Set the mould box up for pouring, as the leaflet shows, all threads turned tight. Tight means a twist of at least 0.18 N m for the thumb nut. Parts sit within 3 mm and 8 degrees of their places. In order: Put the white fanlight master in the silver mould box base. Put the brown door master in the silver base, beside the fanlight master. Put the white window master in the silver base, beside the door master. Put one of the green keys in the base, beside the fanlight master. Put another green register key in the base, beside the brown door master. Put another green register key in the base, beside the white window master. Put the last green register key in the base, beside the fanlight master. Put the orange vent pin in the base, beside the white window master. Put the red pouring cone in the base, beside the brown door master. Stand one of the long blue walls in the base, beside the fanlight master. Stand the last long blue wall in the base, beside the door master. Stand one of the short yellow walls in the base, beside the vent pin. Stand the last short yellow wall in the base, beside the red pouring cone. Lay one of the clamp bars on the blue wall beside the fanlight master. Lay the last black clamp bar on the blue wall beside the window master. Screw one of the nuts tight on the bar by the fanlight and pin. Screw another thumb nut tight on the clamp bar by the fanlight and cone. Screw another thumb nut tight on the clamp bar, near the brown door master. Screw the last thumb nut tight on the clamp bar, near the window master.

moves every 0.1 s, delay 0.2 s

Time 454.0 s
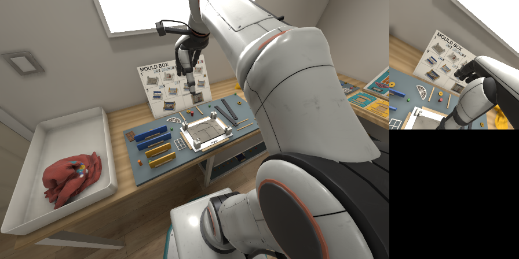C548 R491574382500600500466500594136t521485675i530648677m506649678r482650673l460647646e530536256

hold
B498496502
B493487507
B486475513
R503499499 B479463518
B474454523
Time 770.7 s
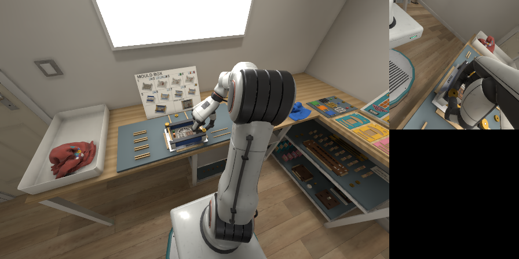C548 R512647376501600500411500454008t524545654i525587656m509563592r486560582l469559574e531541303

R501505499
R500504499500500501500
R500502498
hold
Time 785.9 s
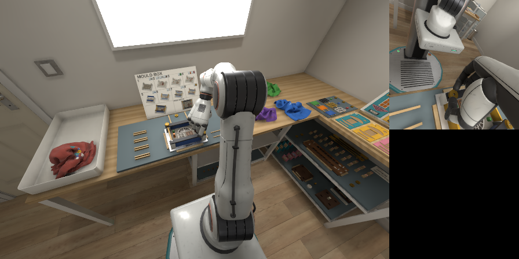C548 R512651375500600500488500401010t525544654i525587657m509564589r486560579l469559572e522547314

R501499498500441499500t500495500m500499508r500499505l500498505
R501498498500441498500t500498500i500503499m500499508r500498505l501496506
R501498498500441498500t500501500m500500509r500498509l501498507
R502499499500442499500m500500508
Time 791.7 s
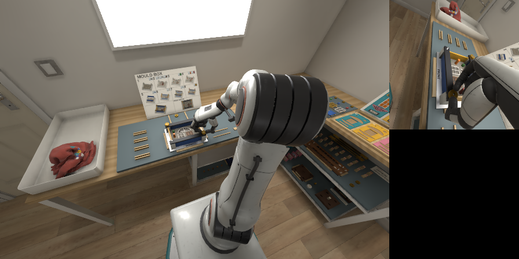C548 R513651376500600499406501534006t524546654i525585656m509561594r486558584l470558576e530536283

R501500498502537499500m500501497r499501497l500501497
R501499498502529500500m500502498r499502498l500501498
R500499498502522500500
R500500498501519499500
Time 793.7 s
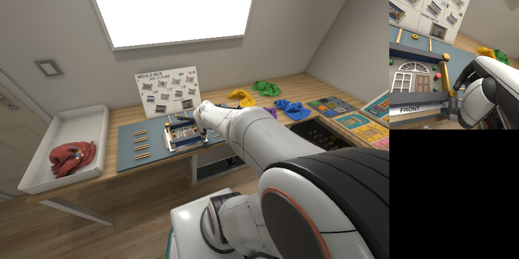C548 R513651375499600500534500594006t524547654i525586657m509563590r486560580l469560572e531536255

R500500499500523499500
R499500499500533499500
R499500499499542500500
R499500499499549500500
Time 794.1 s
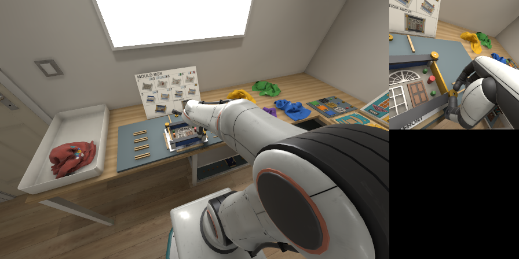C548 R513651375500600500564500577006t525547654i525586657m509563590r486560580l469560572e530535263

R499500499499554499500
R498501499499557499500
R498501499499558500500
R498501500499558500500
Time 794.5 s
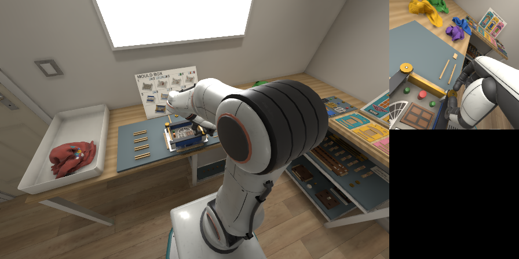C548 R513650374500600501600500508006t525547654i525585657m509563590r486560580l469560572e520536285

R499501500499558500500
R499501500499558501500
R499501501499558501500
R499501501499558501500
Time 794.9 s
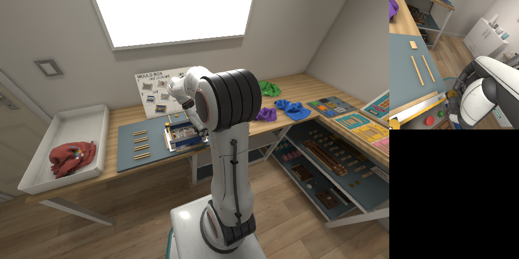C548 R513650374501600501571500429007t525546654i525585656m509563590r486560580l469560572e515543305

R500501501500557502500m500501499r500501499
R501501501500558502500t500503499i500497499r500501500
R501501501500558501500t500500501i500500501m500499500r500499500
R501501500500527501500t501499500i500501500m500499501r500499500
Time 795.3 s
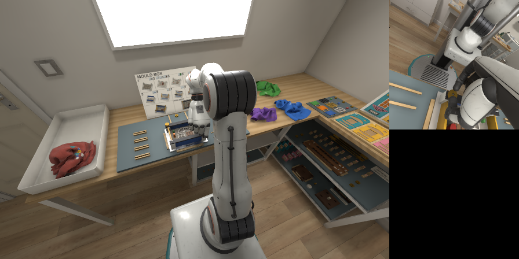C548 R512651375502600500480500402007t524546654i525585656m509564589r486560579l469560572e522547314

R501500498501481502500t501498500i500502500
R500501497501451502500t501498500i500503500
R500501498500442501500t500497500i500504500
R501500498499441500500t499495501i499505500m500499506r500499506l500499502
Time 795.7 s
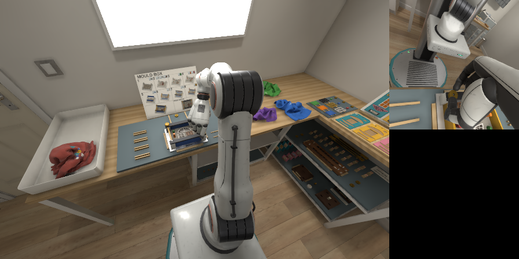C548 R512651375500600500499500400010t525544654i525587657m509563590r486559580l469560572e521547314

R501499498500441499500m500498510r500499505l501497508
R501498499500442499500t499499500m500498510r500498510l501498505
R502498499500442499500m500500508r500499507l501498508
R503499499500441499500m499501506r500499506l501499506
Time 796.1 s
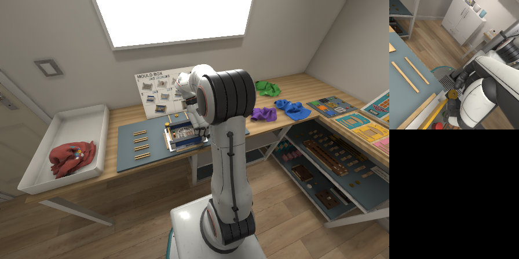C548 R513651374499600500576500435016t525539655i524592657m509561599r486558586l469557578e516543304

R502499499501440499500r500500503l501499505
R502498500501441499500r500500503
R502498500500441500500m500500501
R502498501500444500500l500500501
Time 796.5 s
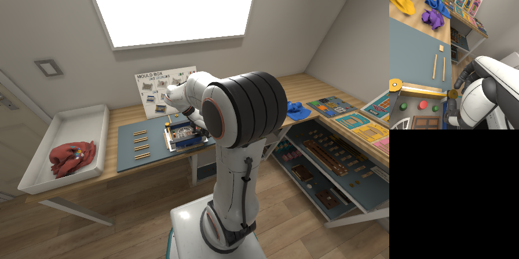C548 R513651375500600499599500517016t524540655i524593657m508562605r486557593l470556584e521536283

R501499501501447500500
R501499500501454500500
R501498500502465500500
R501498500502474501500
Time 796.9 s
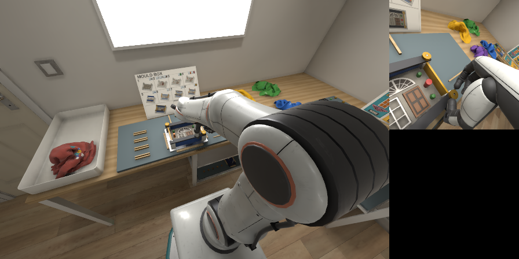C548 R513651375501600498553501585015t524540655i524593657m509562605r486557594l470556585e530535263

R500499500501478501500
R500499500500478501500
R501499500501478501500
R501499501501481500500
